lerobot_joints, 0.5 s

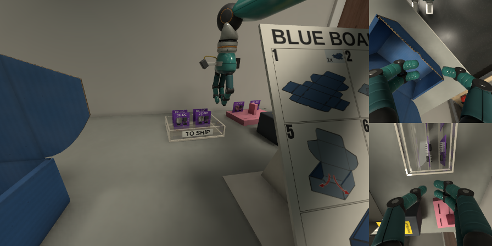R joints 82 106 -88 98 104 -73 48, 369 -540 959, 0 -1 -100, 76 -65 1, 13, tips 0 -16 146, 12 14 146, -12 14 147. L joints 97 60 -75 113 99 -86 -15, 411 138 996, 0 0 -100, -2 100 0, 40, tips 0 29 130, 12 -28 130, -12 -28 130. Torso joints 479. Base. Head -51 22. Camera 166 -73 1070, 58 -73 -37, -78 -62 0
{"right_j1.pos": 82.4, "right_j2.pos": 106.1, "right_j3.pos": -87.7, "right_j4.pos": 98.2, "right_j5.pos": 104.2, "right_j6.pos": -73.4, "right_j7.pos": 48.4, "right_grip.pos": 10, "right_thumb_x.pos": 0.0, "right_thumb_y.pos": -15.9, "right_thumb_z.pos": 145.7, "right_index_x.pos": 11.5, "right_index_y.pos": 14.3, "right_index_z.pos": 146.1, "right_middle_x.pos": -11.5, "right_middle_y.pos": 14.3, "right_middle_z.pos": 146.7, "left_j1.pos": 96.7, "left_j2.pos": 60.0, "left_j3.pos": -75.4, "left_j4.pos": 113.0, "left_j5.pos": 98.6, "left_j6.pos": -86.5, "left_j7.pos": -15.5, "left_grip.pos": 32, "left_thumb_x.pos": 0.0, "left_thumb_y.pos": 29.2, "left_thumb_z.pos": 129.9, "left_index_x.pos": 11.5, "left_index_y.pos": -28.4, "left_index_z.pos": 130.0, "left_middle_x.pos": -11.5, "left_middle_y.pos": -27.5, "left_middle_z.pos": 130.4, "t1.pos": 478.7, "forward.pos": 0.0, "left.pos": 0.0, "turn_left.pos": 0.0, "pan.pos": -51.5, "tilt.pos": 21.9}

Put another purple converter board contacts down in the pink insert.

{"right_j1.pos": 82.3, "right_j2.pos": 105.2, "right_j3.pos": -86.7, "right_j4.pos": 102.5, "right_j5.pos": 103.4, "right_j6.pos": -73.5, "right_j7.pos": 54.0, "right_grip.pos": 10, "right_thumb_x.pos": 0.0, "right_thumb_y.pos": -16.1, "right_thumb_z.pos": 146.0, "right_index_x.pos": 11.5, "right_index_y.pos": 14.4, "right_index_z.pos": 146.1, "right_middle_x.pos": -11.5, "right_middle_y.pos": 14.4, "right_middle_z.pos": 146.7, "left_j1.pos": 96.7, "left_j2.pos": 60.1, "left_j3.pos": -75.4, "left_j4.pos": 113.0, "left_j5.pos": 98.6, "left_j6.pos": -86.5, "left_j7.pos": -15.5, "left_grip.pos": 32, "left_thumb_x.pos": 0.0, "left_thumb_y.pos": 28.8, "left_thumb_z.pos": 130.1, "left_index_x.pos": 11.5, "left_index_y.pos": -29.0, "left_index_z.pos": 130.0, "left_middle_x.pos": -11.5, "left_middle_y.pos": -27.9, "left_middle_z.pos": 129.9, "t1.pos": 478.7, "forward.pos": 0.0, "left.pos": 0.2, "turn_left.pos": 0.0, "pan.pos": -51.5, "tilt.pos": 21.9}
